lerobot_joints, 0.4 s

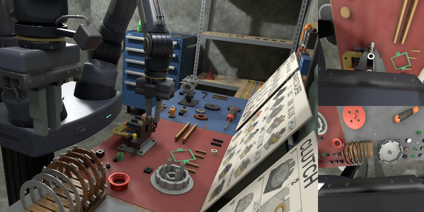R joints -28 11 -58 95 -9 70 -26, 380 -418 223, 0 0 -100, 0 -100 0, 16. L joints -40 37 -10 113 -17 43 136, 367 21 79, 0 0 -100, 100 1 0, 18. Torso joints 531. Base. Camera 687 -714 411, -36 87 -34, 91 40 8
{"right_j1.pos": -28.0, "right_j2.pos": 10.7, "right_j3.pos": -57.8, "right_j4.pos": 94.8, "right_j5.pos": -9.2, "right_j6.pos": 69.7, "right_j7.pos": -26.1, "right_grip.pos": 14, "left_j1.pos": -39.8, "left_j2.pos": 36.7, "left_j3.pos": -9.5, "left_j4.pos": 112.7, "left_j5.pos": -16.7, "left_j6.pos": 42.7, "left_j7.pos": 135.5, "left_grip.pos": 16, "t1.pos": 531.0, "forward.pos": 0.0, "left.pos": 0.0, "turn_left.pos": 0.0}

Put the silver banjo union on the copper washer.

{"right_j1.pos": -28.0, "right_j2.pos": 10.8, "right_j3.pos": -57.8, "right_j4.pos": 94.8, "right_j5.pos": -9.2, "right_j6.pos": 69.7, "right_j7.pos": -26.1, "right_grip.pos": 14, "left_j1.pos": -39.9, "left_j2.pos": 38.4, "left_j3.pos": -10.1, "left_j4.pos": 113.1, "left_j5.pos": -17.1, "left_j6.pos": 40.8, "left_j7.pos": 136.0, "left_grip.pos": 9, "t1.pos": 531.0, "forward.pos": 0.1, "left.pos": 0.0, "turn_left.pos": 0.0}
